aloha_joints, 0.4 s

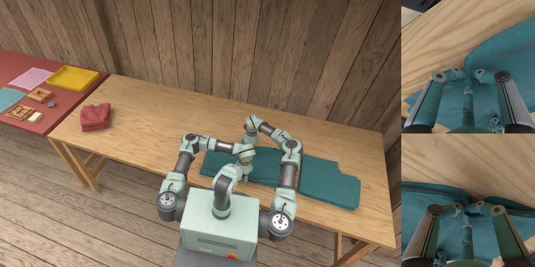R joints 97 14 -108 65 -105 95 -65, 605 -91 16, -1 0 -100, -10 -100 0, 3, tips 0 -11 143, 6 3 140, -10 4 142. L joints 86 4 -87 102 -132 114 146, 401 -71 17, 1 -1 -100, 9 100 -1, 6, tips 0 13 143, 7 -4 142, -12 -6 143. Torso joints 243. Base. Camera -390 -35 1226, 66 16 -74, 20 -98 -3
[1.494, 0.063, -1.523, 1.785, -2.302, 1.987, 2.547, 0.04, 0.000, 0.013, 0.143, 0.007, -0.004, 0.142, -0.012, -0.006, 0.143, 1.692, 0.239, -1.879, 1.126, -1.833, 1.653, -1.127, 0.02, 0.000, -0.011, 0.143, 0.006, 0.003, 0.140, -0.010, 0.004, 0.142, 0.243, 0.000, 0.000, 0.000]

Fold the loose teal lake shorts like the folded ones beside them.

[1.529, 0.057, -1.505, 1.775, -2.267, 2.011, 2.524, 0.10, 0.000, -0.007, 0.131, -0.016, 0.009, 0.123, 0.016, 0.009, 0.122, 1.727, 0.249, -1.874, 1.148, -1.828, 1.671, -1.124, 0.10, 0.000, 0.009, 0.131, -0.015, -0.009, 0.124, 0.017, -0.009, 0.122, 0.243, 0.000, 0.000, 0.000]
